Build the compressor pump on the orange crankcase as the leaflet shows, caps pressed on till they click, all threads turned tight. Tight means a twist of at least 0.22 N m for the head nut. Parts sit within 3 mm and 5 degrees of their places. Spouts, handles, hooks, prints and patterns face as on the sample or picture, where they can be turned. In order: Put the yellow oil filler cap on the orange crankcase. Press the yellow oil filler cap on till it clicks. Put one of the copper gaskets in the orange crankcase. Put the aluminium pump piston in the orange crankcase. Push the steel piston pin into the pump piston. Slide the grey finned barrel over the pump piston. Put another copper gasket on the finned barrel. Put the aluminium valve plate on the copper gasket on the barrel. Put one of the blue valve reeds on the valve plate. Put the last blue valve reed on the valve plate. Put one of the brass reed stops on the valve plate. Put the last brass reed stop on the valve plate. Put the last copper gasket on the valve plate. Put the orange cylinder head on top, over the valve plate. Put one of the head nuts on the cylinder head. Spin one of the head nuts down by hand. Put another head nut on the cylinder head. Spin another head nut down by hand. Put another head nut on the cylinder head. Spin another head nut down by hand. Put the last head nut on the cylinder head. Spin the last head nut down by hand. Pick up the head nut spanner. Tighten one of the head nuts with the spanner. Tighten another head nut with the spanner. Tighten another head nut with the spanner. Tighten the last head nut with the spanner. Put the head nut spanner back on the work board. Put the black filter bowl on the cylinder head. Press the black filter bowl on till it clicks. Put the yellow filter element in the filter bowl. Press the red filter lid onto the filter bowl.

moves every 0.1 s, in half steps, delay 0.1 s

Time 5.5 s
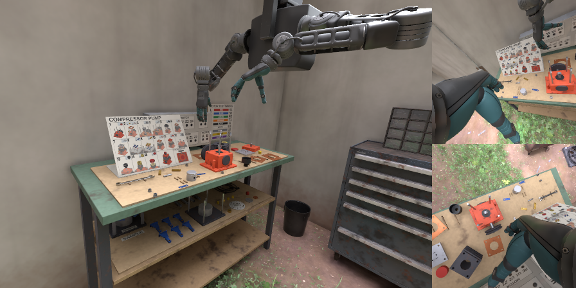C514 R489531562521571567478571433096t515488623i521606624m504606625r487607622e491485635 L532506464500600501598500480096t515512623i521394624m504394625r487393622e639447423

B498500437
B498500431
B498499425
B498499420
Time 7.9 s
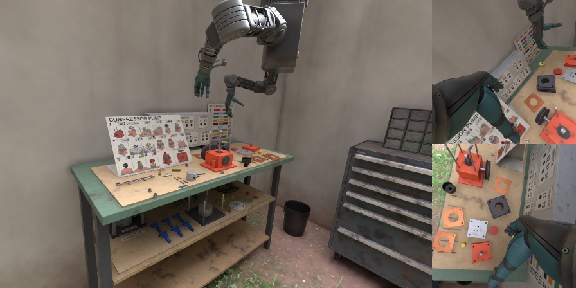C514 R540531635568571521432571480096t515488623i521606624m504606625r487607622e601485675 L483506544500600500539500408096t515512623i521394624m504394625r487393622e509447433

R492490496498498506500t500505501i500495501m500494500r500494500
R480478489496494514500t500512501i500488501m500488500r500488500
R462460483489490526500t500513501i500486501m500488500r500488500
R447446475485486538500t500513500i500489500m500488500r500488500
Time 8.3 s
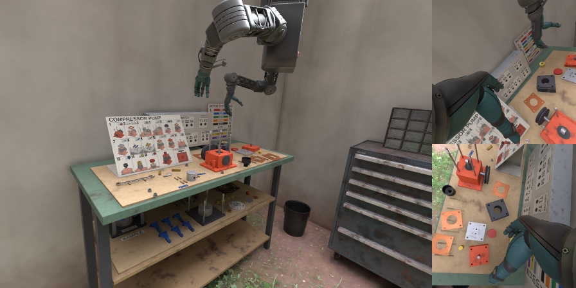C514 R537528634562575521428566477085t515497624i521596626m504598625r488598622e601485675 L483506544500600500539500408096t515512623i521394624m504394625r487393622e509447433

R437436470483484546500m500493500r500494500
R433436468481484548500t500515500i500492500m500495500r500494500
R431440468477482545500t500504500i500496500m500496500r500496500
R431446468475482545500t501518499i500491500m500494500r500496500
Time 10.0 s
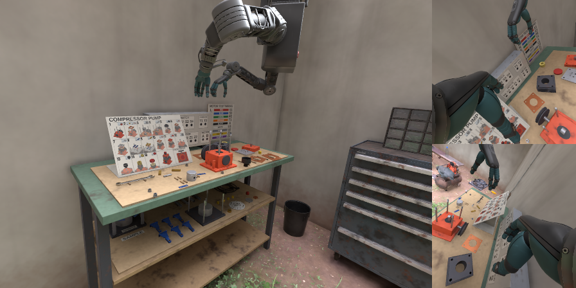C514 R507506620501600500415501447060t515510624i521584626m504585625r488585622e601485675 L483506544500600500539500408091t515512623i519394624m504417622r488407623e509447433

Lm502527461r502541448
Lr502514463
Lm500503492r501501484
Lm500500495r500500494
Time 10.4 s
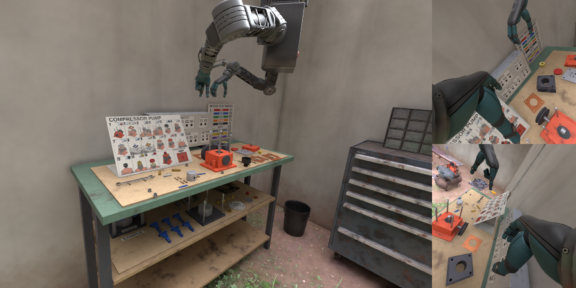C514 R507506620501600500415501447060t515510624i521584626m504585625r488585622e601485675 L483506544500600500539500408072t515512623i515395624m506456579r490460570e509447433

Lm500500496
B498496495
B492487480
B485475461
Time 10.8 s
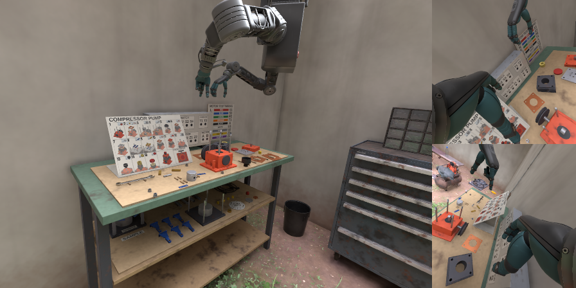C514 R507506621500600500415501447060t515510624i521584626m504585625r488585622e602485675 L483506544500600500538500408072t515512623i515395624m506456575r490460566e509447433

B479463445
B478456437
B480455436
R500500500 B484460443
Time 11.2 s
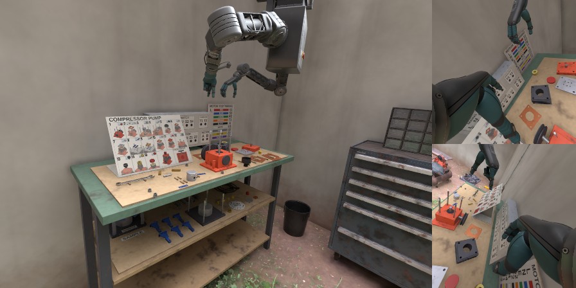C514 R532506644501600500408501461060t515510624i521584626m504585625r488585622e638485683 L496506572501600500523500403072t515512623i515395624m506457574r490460566e503447462

B489470458
B495484478
hold
hold
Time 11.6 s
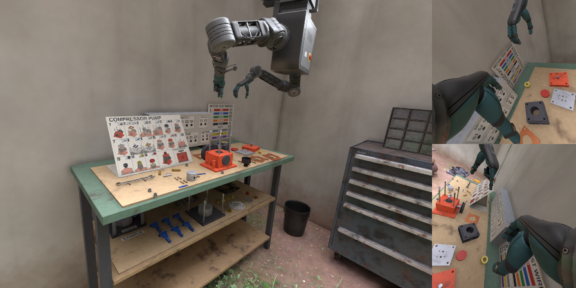C514 R549506658501600500404501471060t515509624i521584626m504585625r488585622e654485685 L506506591500600500513500401072t515512623i515395624m506457574r490460566e501447476

hold
hold
hold
hold
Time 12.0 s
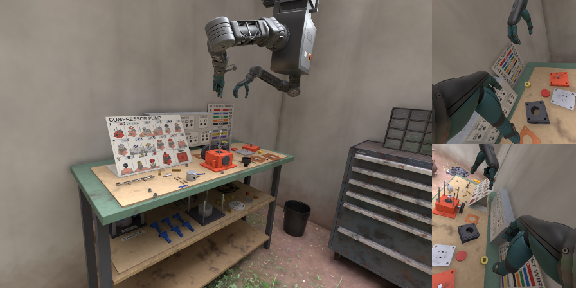C514 R548506657501600500404501471060t515509624i521584626m504585625r488585622e653485685 L505506590500600500513500401072t515512623i515395624m506457574r490460566e501447476

L510510504500502500500t500494502i500512502
L524522511500504500500t500488502i500517502
L548542519500506500500t500489501i500515501
L563558526500508500500t500489500i500511500
L575570532500512502500t500491499i500511500
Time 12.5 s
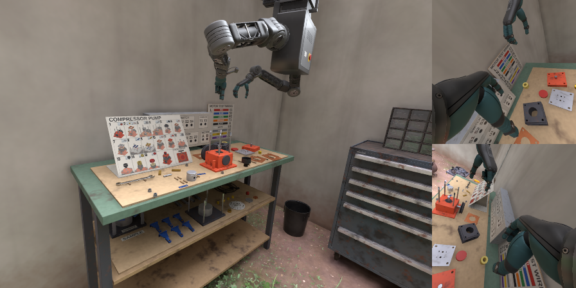C514 R548506658501600500404501471060t515509624i521584626m504585625r488585622e653485685 L509510592500600500511500401053t515502625i515410626m506457574r490460566e501451478

L577574532500512502500t500490500i500511500
L579576532500512500500t500489500i500510500
L577580530500512500500t500489500i500505500
L575580530500512500500t500490500i500503500
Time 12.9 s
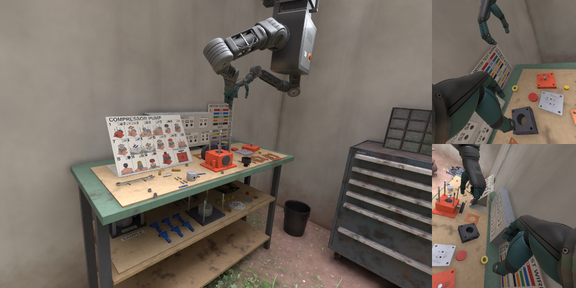C514 R548506658501600500404501471060t515509624i521584626m504585625r488585622e653485685 L525525598500600500503500400035t515490625i515423626m506457574r490460566e501465487

L575580530500512500500t500496500i501508499
L575580530500512500500t501479495i503526493m500500497r500500498e525562549
L575580530500512500500t500493499i500507499m500500499r500500499e527558551
L573582528500512500500t500502500i499491501m500500501r500500501
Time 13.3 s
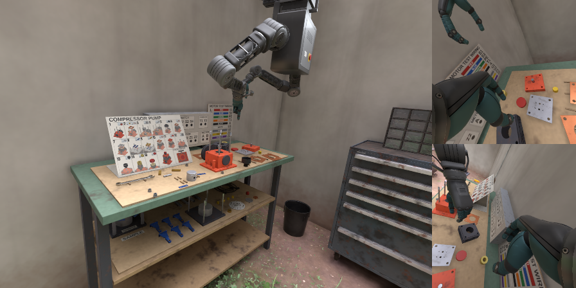C514 R548506658501600500404501471060t515509624i521584626m504585625r488585622e653485685 L543544605500600499493499400008t516472623i517442622m506457573r490460565e507482499

L571584528500512500500r500500501
L569584528500512502500
L569584528500512500500
L569586528500510500500
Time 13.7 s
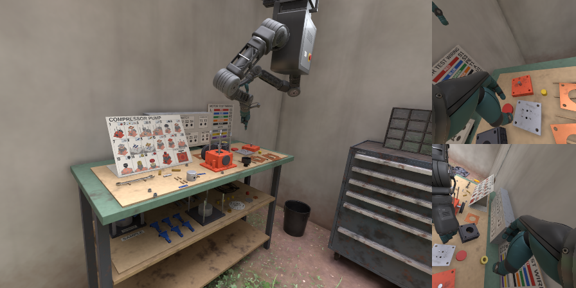C514 R548506658501600500404501471060t515509624i521584626m504585625r488585622e653485685 L555559610500600499486499401022t515479624i515427625m506457574r490460566e513491507

L567586528502510500500
L569586528502510500500
L567586526500512500500e547532553
L561578524500510500500e543526553
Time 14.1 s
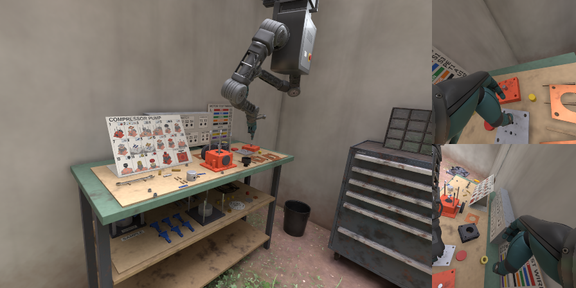C514 R548506658501600500404501471060t515509624i521584626m504585625r488585622e653485685 L570577616499600499478499402023t515480624i515427625m506457574r490460566e524500516

L549566521500508500500
L538546513500506500500
L524530509
L510514504
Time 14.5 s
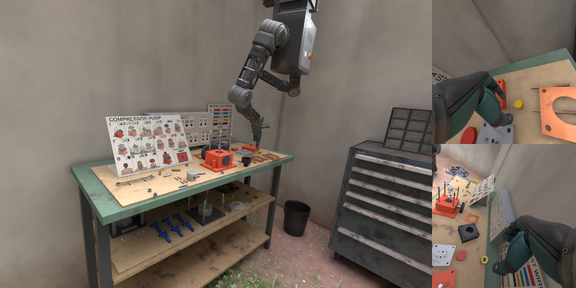C514 R548506658501600500404501471060t515509624i521584626m504585625r488585622e653485685 L581591620499600499472499404023t515480624i515427625m506457574r490460566e532504526

hold
hold
hold
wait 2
L508508498
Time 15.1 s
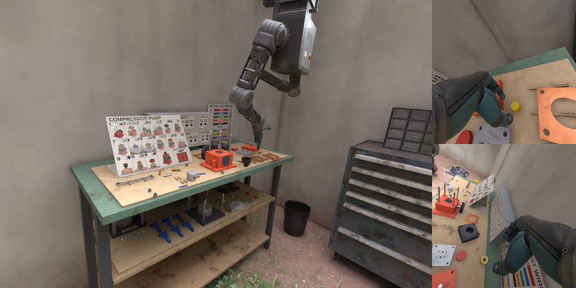C514 R548506658501600500404501471060t515509624i521584626m504585625r488585622e654485685 L582593620499600499472499404023t515480624i515427625m506457574r490460566e534505527

L514518498502502500500
L518526498
L514530498
L510530498
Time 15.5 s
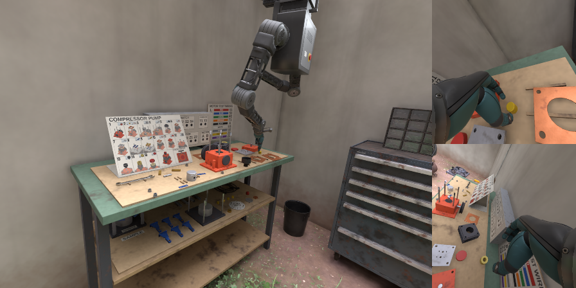C514 R548506658501600500404501471060t515509624i521584626m504585625r488585622e654485685 L585597620499600500471499404023t515480624i515427625m506457574r490460566e537506528

L504526498
L498516498
hold
hold
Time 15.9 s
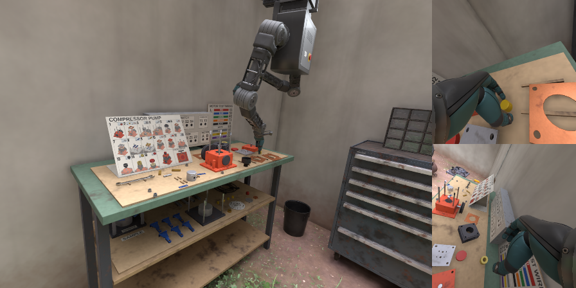C514 R548506658501600500404501471060t515509624i521584626m504585625r488585622e653485685 L585601620499600500471499404023t515480624i515427625m506457574r490460566e539507529

hold
L502500500t500495500i500504500
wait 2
Lt500497500i500503500
Lt500497500i500503500
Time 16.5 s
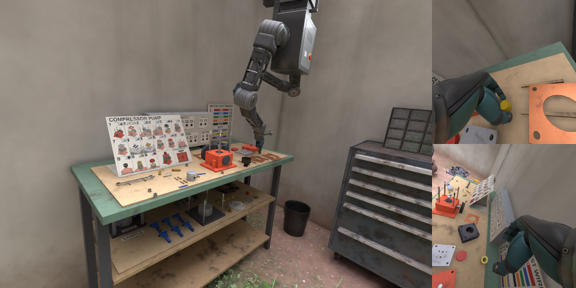C514 R548506658501600500404501471060t515509624i521584626m504585625r488585622e654485685 L585601620499600500471499404016t515475624i516431625m506457574r490460566e539507529

Li500503500
Lt499497500i499503500
Lt499497500i499503500
Lt500497500i500504500
Lt500497500i500504500
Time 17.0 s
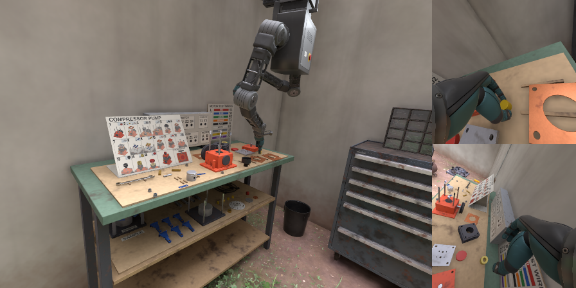C514 R548506658501600500404501471060t515509624i521584626m504585625r488585622e654485685 L585601620499600500471499404010t515471624i515435625m506457574r490460566e539507529

Lt501497499i501504499
Lt501486496i502514496m500500497r500500498
Lt503476491i504523491r500500497
Lt503474490i504525490m500500497
Lt503473490i504526489m500500497r500500497
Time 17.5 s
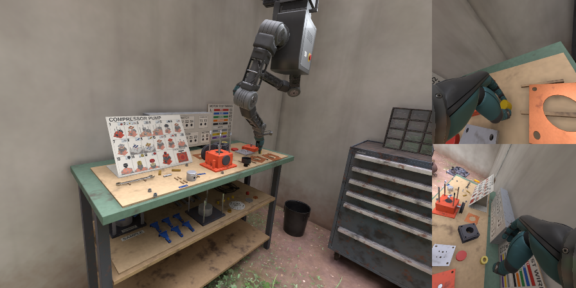C514 R548506658501600500404501471060t515509624i521584626m504585625r488585622e654485685 L585601620499600500471499404007t515469624i516437625m506457572r490460564e539507529

Lm500500497r500500497
L500496500m500500497
L500488500t505482494i495519492m500500497r500499497
L500474500t509492498i492511496m500500497
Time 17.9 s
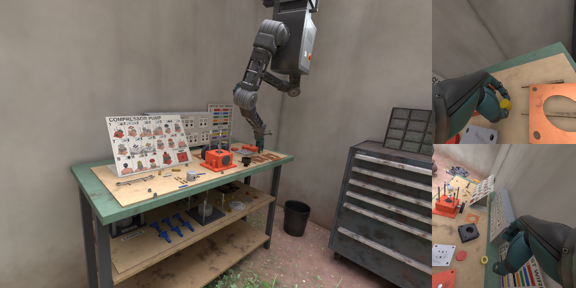C514 R548506658501600500404501471060t515509624i521584626m504585625r488585622e654485685 L585600620499600500471499404003t510466623i525439625m506457568r490460561e539507529

L500460500t511491498m500500497r500499497
L498454500i500511497m500500497r500499497
L500452500t502487496i501510497
L500460500
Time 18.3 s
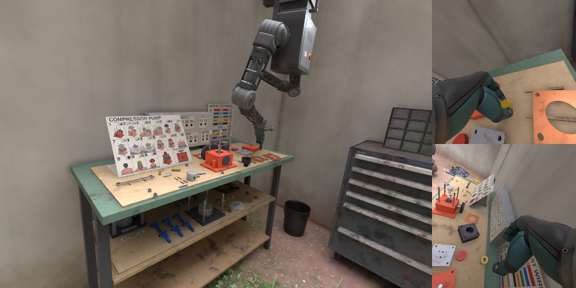C514 R548506658501600500404501471060t515509624i521584626m504585625r488585622e654485685 L585592620499600500471500404007t520469624i515437625m506456564r490458557e536506527

L500472500t498488496i502512496m500499499r500499499
L500484502
Lt498488496i502514496m500499499
Lt498487496
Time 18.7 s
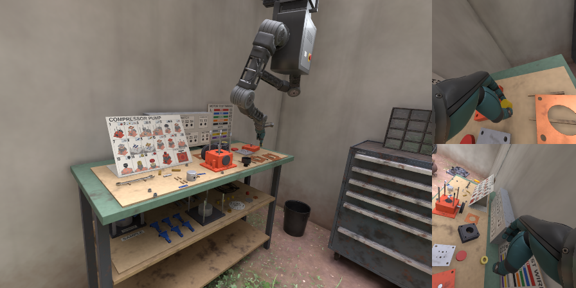C514 R548506658501600500404501471060t515509624i521584626m504585625r488585622e654485685 L585587620499600500471500404008t519469624i515436625m506456563r490457555e534505525

Lt498486496
Li503515495
L500500500t500485495i503516494 B500502498
Li503517494 B501505490
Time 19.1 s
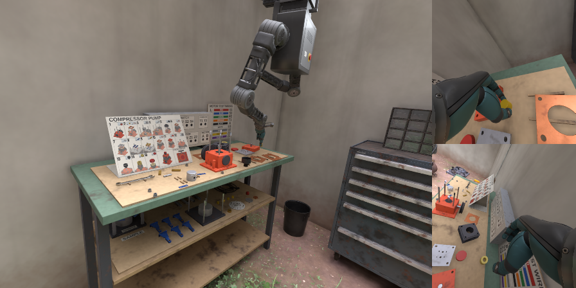C514 R548506658501600500404501471060t515509624i521584626m504585625r488585622e654485685 L585587620499600500471500404008t517469624i516436625m506455563r490457555e534505525

Lt500484495 B503511478
Lt500483494i502517494 B505517466
L498500498t500482494 B506523454
Li503518494 B506528444
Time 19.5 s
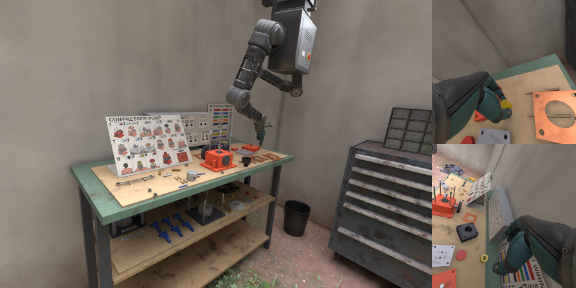C514 R550506658501600500403501478060t515509624i521584626m504585625r488585622e656485679 L585587618499600500464500407008t517469624i515437625m506455563r490457555e529505526

Lt500481494 B505534436
Li503519493 B504538429
Lt500481493i503520492 B504542423
Lt501480493i504521492 B502544419
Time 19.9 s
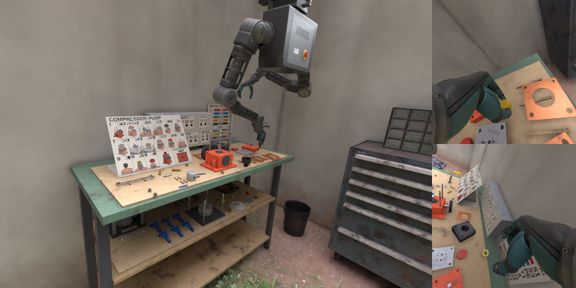C514 R557506656501600500400501496060t515509624i521584626m504585625r488585622e665485659 L583587610499600500448499415007t516468624i515437625m506455563r490457555e512505530

B499545417
Lt501479492i504521492 B496545416
Lt501478492i503522492 B493543418
Li503523491 B491541422
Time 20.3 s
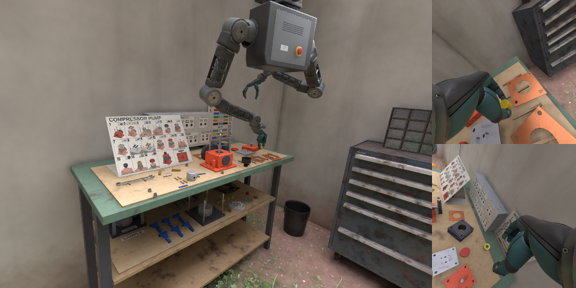C514 R566506648501600500402501520060t515509624i521584626m504585625r488585622e672485627 L581587598499600500429500430007t516468624i517437625m506455563r490457555e493505537

B490537427
Lt502478492 B489533434
B489528442
Lt502481494i502520493 B490522452
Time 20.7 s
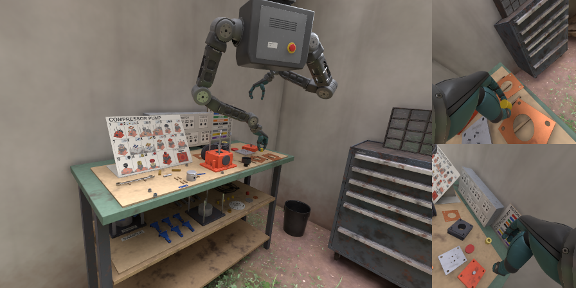C514 R575506638501600500408501539060t515509624i521584626m504585625r488585622e674485594 L580587585499600500416500445007t515468624i517437625m506455563r490457555e481505544

Lt501489497i500512496 B492517463
Lt502489497 B494511475
B497506487
Li502511497
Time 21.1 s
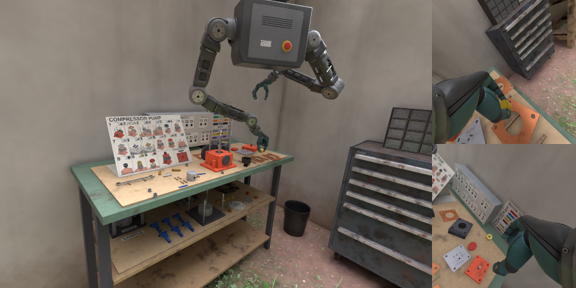C514 R580506631501600500412501548060t515509624i521584626m504585625r488585622e673485576 L579587578499600500411499454008t515469624i515437625m506455562r490457555e476505548

hold
hold
hold
hold
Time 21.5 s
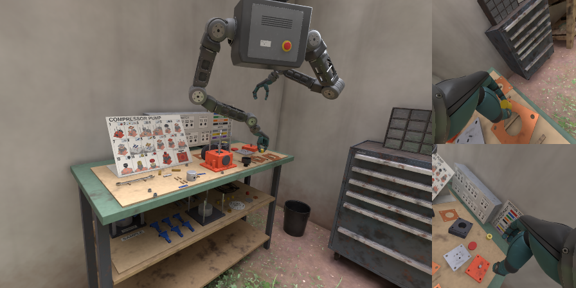C514 R580506631501600500412501548060t515509624i521584626m504585625r488585622e673485575 L579587579499600500411500454008t516469624i516436625m506455562r490457555e475505548

L490490494500494500500
L478478485500486500500
L459460469500474500500
L445446459500464500500
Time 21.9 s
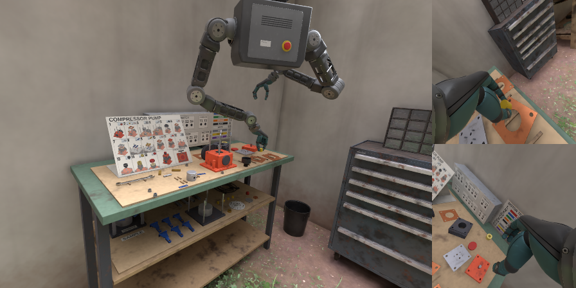C514 R580506631501600500412501548060t515509624i521584626m504585625r488585622e673485575 L576584577499600500414500448008t516469624i516436625m506455563r490457555e473505545

L435434452500454502500t501487496i502513496
L429430452500450502500t501484495i502516495e451478397
L429428450500448502500t502481494i503519494e455470401
L427430450500450502500t502479492i503521492e458464407
